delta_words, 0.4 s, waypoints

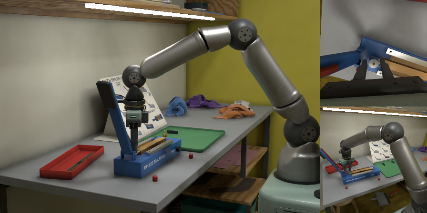R -81 358 1359, 0 100 0, 0 0 100, 33. Camera 452, 0 17 99, 100 -1 0

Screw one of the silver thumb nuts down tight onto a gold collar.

R left 1 away 1 ccw 49
